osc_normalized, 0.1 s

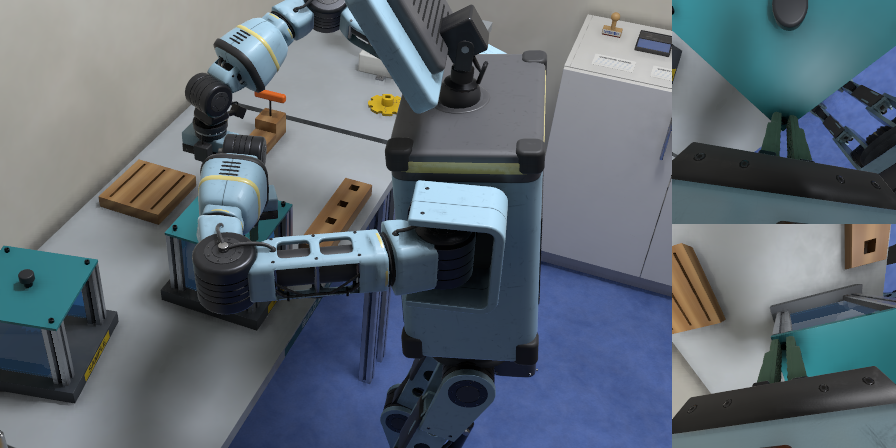R 499 -131 187, 0 0 -100, -98 22 0, 9. L 375 59 191, 0 0 -100, -92 -39 0, 10. Base. Camera -10 1374 1325, 13 -77 -62, -98 -19 3

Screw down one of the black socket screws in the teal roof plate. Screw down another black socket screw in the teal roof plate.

[-0.003, 0.001, 0.000, 0.000, 0.001, 0.144, 0.57, 0.000, 0.000, 0.000, -0.002, -0.006, 0.139, 0.57, 0.000, 0.000, 0.000]
